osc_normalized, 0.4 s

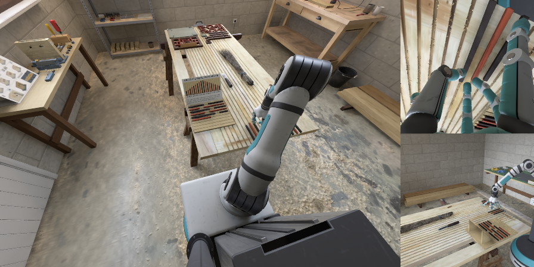R 482 -373 806, 5 -4 -100, 57 82 0, 19, tips 0 -17 146, 108 -35 134, 11 15 146, -10 14 146, -108 -35 133. Base. Head -15 56. Camera 11 166 1538, 54 -14 -83, -26 -97 0

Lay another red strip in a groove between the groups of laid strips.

[0.239, 0.560, 0.026, 0.024, 0.017, -0.437, 0.75, 0.000, 0.000, 0.000, 0.000, 0.000, 0.000, 0.000, 0.000, 0.000, 0.000, 0.000, 0.000, -0.006, -0.004, -0.005, 0.000, 0.000, 0.000, 0.000, 0.000]
